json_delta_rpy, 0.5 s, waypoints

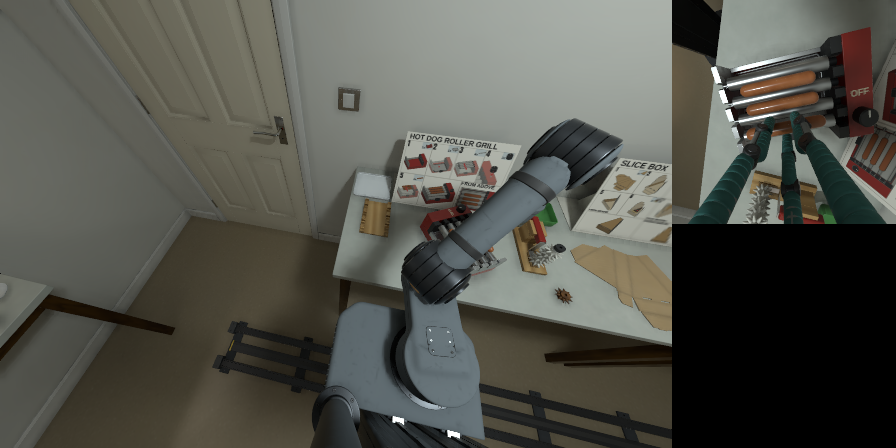R 496 -234 999, -6 10 -99, 54 84 5, 29. Base. Camera 9 182 1676, 53 11 -84, 20 -98 0

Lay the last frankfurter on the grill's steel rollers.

{"arm": {"position": {"x": 1.1, "y": 0.3, "z": -13.3}, "rotation": {"roll": -0.1, "pitch": 0.0, "yaw": -0.5}, "grip": 0.18}, "base": {"forward": 0.0, "left": -0.1, "turn_left": 0.0}}
